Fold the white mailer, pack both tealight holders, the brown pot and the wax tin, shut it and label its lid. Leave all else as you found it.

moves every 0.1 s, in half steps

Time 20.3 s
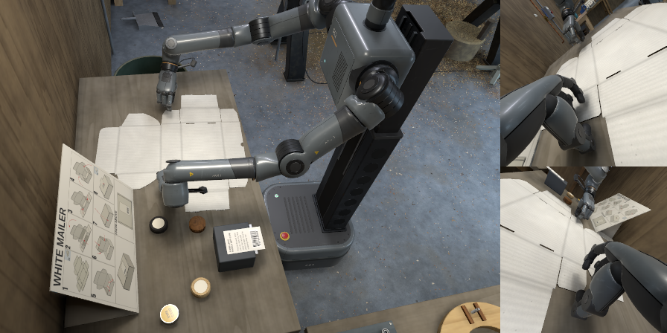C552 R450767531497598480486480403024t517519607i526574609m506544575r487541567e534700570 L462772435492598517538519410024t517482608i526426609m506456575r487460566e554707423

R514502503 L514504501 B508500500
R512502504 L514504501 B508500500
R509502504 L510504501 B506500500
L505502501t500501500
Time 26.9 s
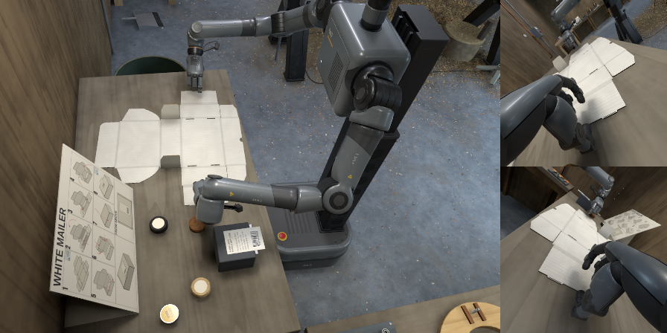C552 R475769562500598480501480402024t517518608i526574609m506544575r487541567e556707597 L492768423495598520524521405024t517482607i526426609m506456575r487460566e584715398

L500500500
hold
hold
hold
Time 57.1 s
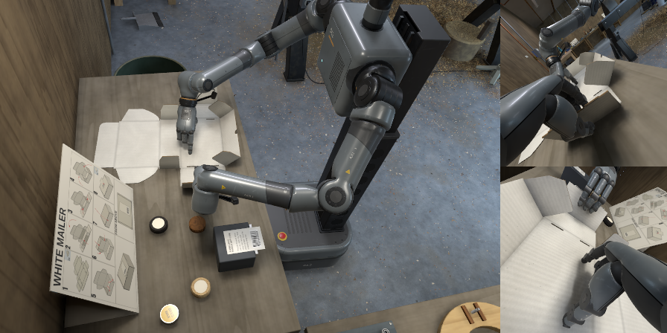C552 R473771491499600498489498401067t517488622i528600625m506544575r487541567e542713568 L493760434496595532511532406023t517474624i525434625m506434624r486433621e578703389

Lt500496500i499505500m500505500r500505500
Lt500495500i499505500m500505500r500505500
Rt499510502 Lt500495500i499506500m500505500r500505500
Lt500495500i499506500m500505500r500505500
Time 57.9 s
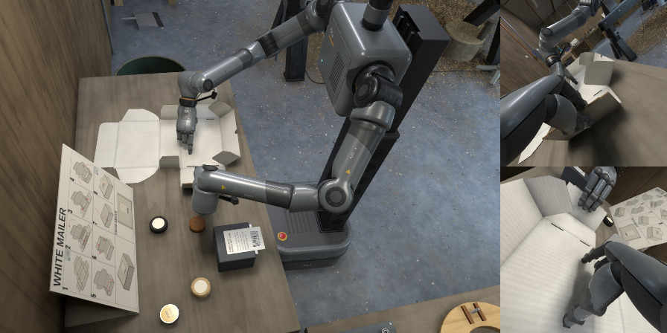C552 R473771491499600498489498401067t517488622i528600625m506544575r487541567e542713568 L493760434496595532511532406001t517463624i524446626m506445625r487445621e578703389

Lt500498499i500503499m500500499r501506500
Lt501493497i500505498m500500499r501506500
Lt501487495i499507497m500501498r500502499
Rt499508502 Lt501485495i499507497m500503499r500503499
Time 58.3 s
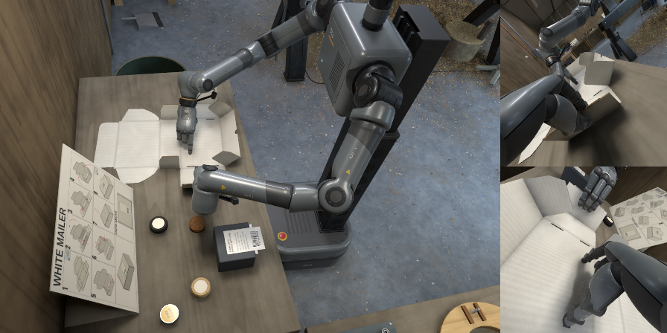C552 R473771491500600498489498401067t517488622i528600625m506544575r487541567e542713568 L493760434496595532511532406000t517463624i524448625m506446624r487448622e578703389

Lr500504498
L493496504497500499500r500503499
Rt499507501 L492480514492500498500t502486495r500504498
L491466524487500498500
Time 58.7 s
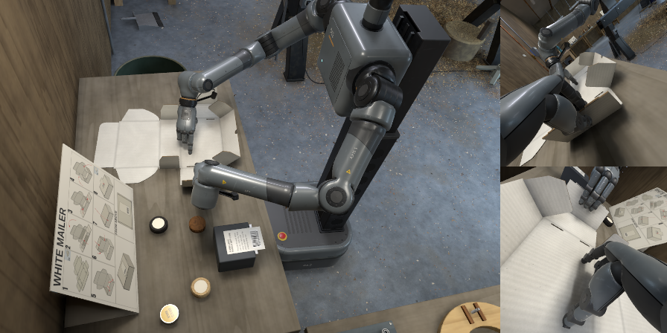C552 R473771490499600498489498401068t517487622i528600625m506544575r487541567e542713568 L492757436496596528511528405000t517463623i524448625m506447624r487448622e578702389

L490460530482500497500
Rt499506501 L490460534481498495500
L488460542482498497500
L487462548483500499500
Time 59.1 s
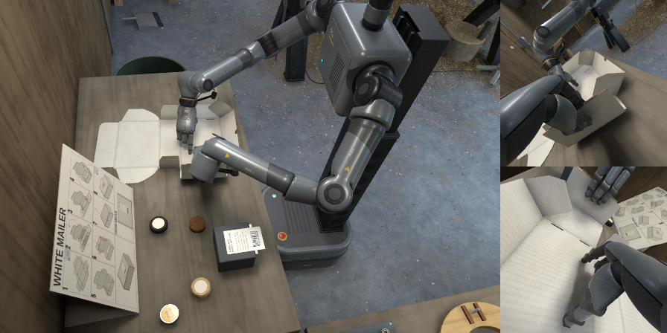C552 R473771491500600499489499401067t517488622i528600625m506544575r487541567e542713568 L492748444498599514512514402000t517462623i524448625m506447624r487447622e576698387

L487464552485500498500e469480502
L485470553487500498500
L486478555489500497500
L486486555489500497500
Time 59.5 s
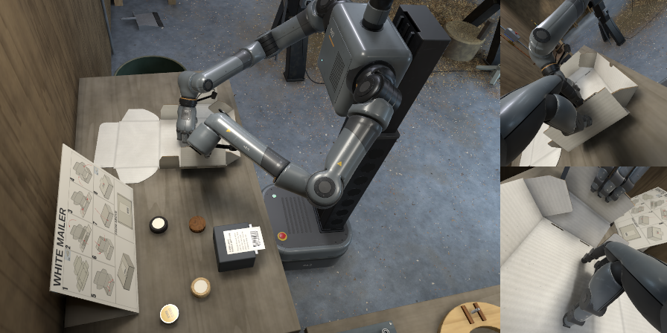C552 R473771491499600499489499401067t517488622i528600625m506544575r487541567e542713568 L490742455500600504512504401000t517463623i524447625m506447624r487447622e569695388

L488492549490500499500
L488498542
L488504538
Rt500506501 L491508520
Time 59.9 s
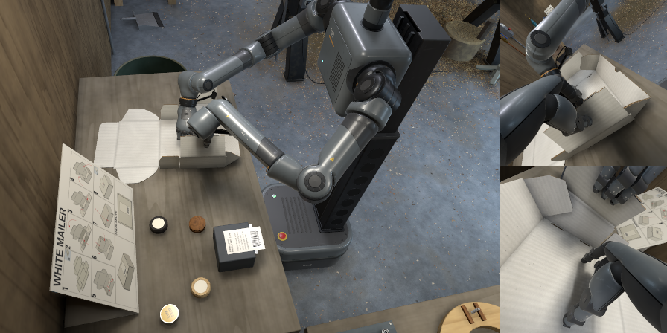C552 R473771491499600499489499401067t517488622i528600625m506544575r487541567e542713568 L489740463500600500512500401000t517463623i524447625m506447624r487447622e563695392

L494510487506498499500
L499514459512498500500
L500520446517500501500
L498520454515500502500t502487496m500503498
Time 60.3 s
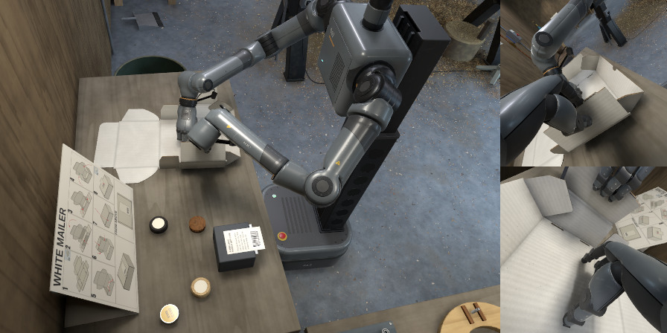C552 R473771491499600499489499401067t517488622i528600625m506544575r487541567e542713568 L490741456499600507512507401000t517463623i524447625m506447624r487447622e568696390

L496516474
hold
L493508500
hold
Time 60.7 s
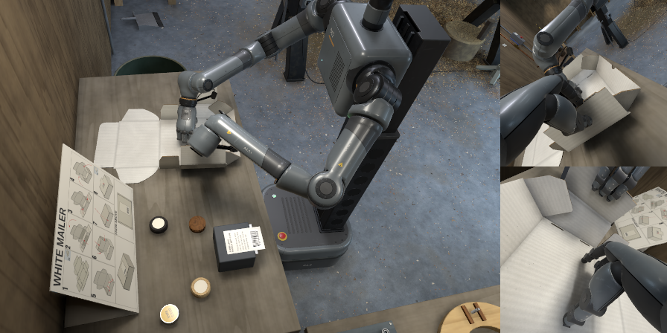C552 R473771491499600499489499401067t517488622i528600625m506544575r487541567e542713568 L490741454498600509512509401000t517463623i524447625m506447624r487447622e570696388

L493508497503500498500t501490497i500506498m500502499r500505498
L494508490506500499500t501496499i500502499m500501499r500502499
L494506483507500500500t500501500i500499500m500499500r500499500
L496498481510500501500t500501500i500499500m500499500
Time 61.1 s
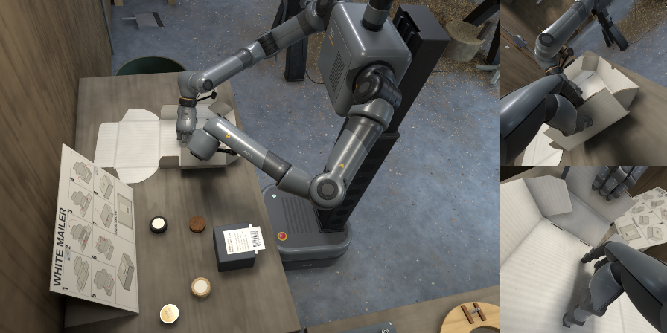C552 R473771491499600499489499401067t517488622i528600625m506544575r487541567e542713568 L490741452498599512511513401002t517464624i524446625m506446624r487446622e571696388

L494486487512498500500t500502500i500498500m500498500r500498500
L495464499512498500500t500502500i500498500m500497500r500498500
L494446509509500499500t500505500i501494500m500494500r499494499
L494460509t500510500i501487500m500489501r499486500
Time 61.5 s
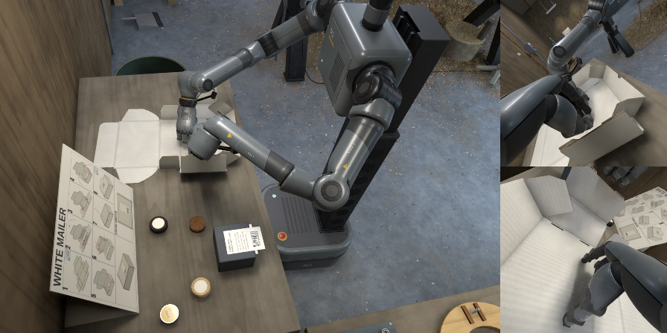C552 R473771491499600499490499401067t517488622i528600625m506544575r487541567e542713568 L490733453497598519512519403007t517467624i524444625m506442624r487443622e572695386

Lt500514500i502483500m500485501r498482500
L495502499t500513500i501485500m500486501r499487499
L495504499t500507500m500491500r499492499
Lt500503500
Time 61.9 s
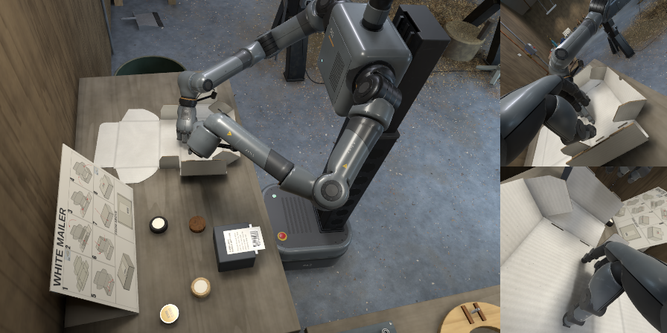C552 R473771491499600499490499401067t517488622i528600625m506544575r487541567e542713568 L490731453498598519512520403039t517481624i526426625m506426625r485425621e572695386

L506504510499484498500r500499500
L527504526493458497500t500505500i501495500m500494500r500495500
L546502538491440496500t500511500i501489500m500489500r499490500
L553502545491434496500t500516500i501485500m500485500r499485500
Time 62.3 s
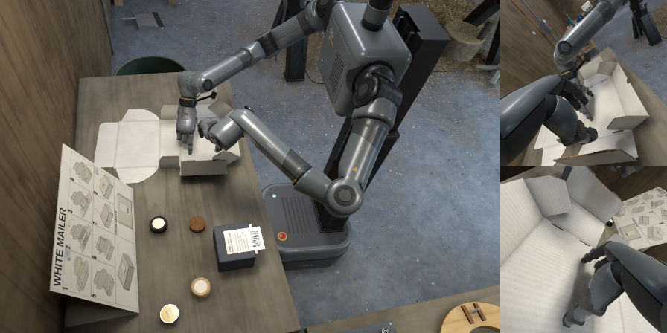C552 R473771491500600499490499401067t517488622i528600625m506544575r487541567e542713568 L498732459495599513543514411053t517488624i527418625m506418625r484418621e580694382

L548506548492434495500t500518500i502483500m500483500r498483500
L539512549494434494500t500516500i501485500m500485500r499485500
L529520548496432493500r499490500
L522530548496432493500
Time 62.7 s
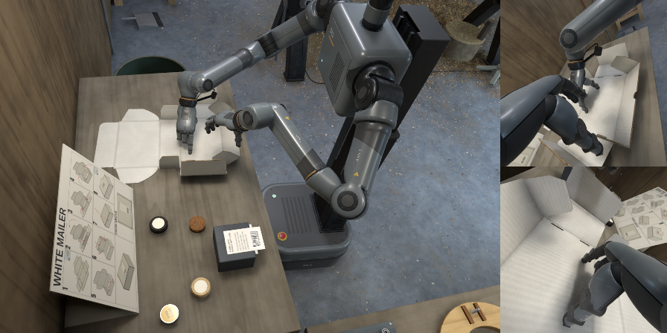C552 R473771491500600499490499401067t517488622i528600625m506544575r487541567e542713568 L507735468494600506581508442089t517506624i528400625m506401625r483401621e588702385

L515538547495432491500
L510544548495432491500
L508558544495438491500
L506582536496448493500
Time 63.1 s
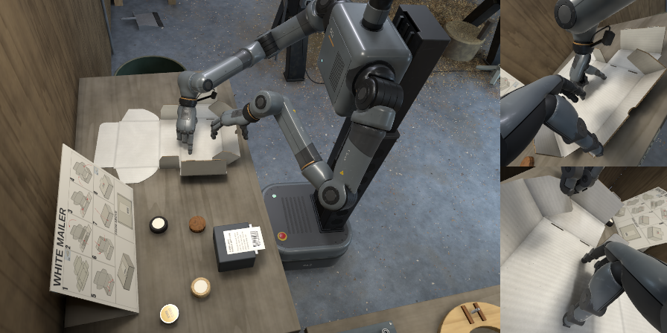C552 R473771491500600499490499401067t517488622i528600625m506544575r487541567e542713568 L510745478498600501599502486090t517507624i528400625m506401625r483400621e588719401

L501600525497466495500
L500610512498486497500e519518524
L488592500e509506506
L469556495e493500504
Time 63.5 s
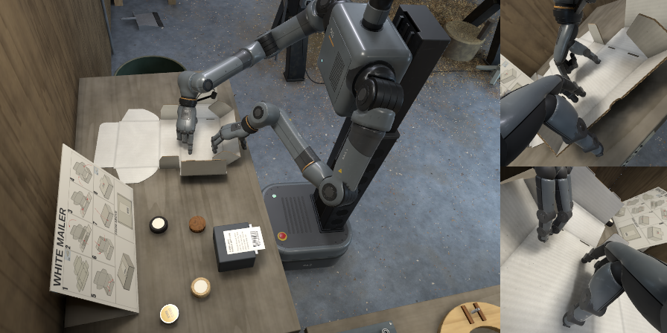C552 R473771491499600499490499401067t517488622i528600625m506544575r487541567e542713568 L510765480500600500600500497090t517507624i528400625m506400625r483400621e591724408

L455524495500500500500e478498506
L451516492
L448518492t500496501
L448518492t500495501
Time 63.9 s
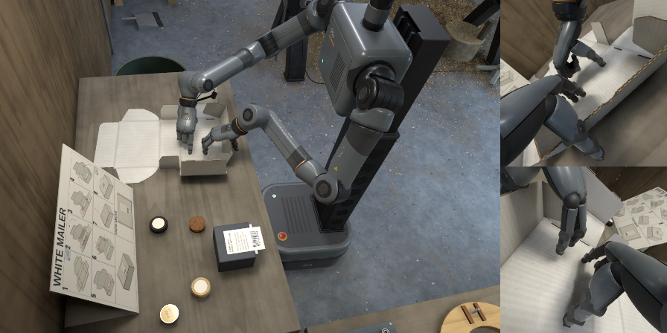C552 R473771491499600499489499401067t516489622i528600625m506544575r487541567e542713568 L501765479499600501600501497095t517512622i528400625m506400625r483400621e585723410

L460528492t500493502
L480538494t500492502
L496526498t500495501
L506524499t500496501
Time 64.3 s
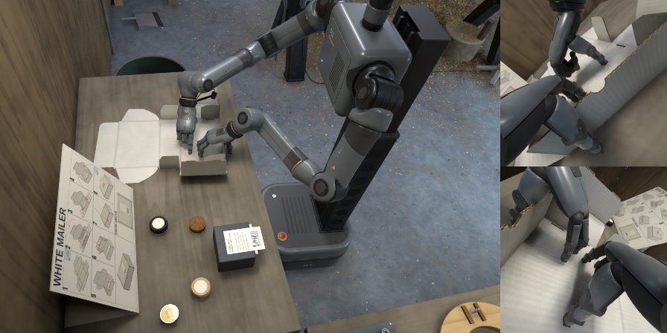C552 R473771491499600499489499401067t517488622i528600625m506544575r487541567e542713568 L498769479499600500600501497088t517504624i528400625m506399624r483400621e584723411

L506526499
L503524498t500499500
Lt500501500
L499522498m500504501
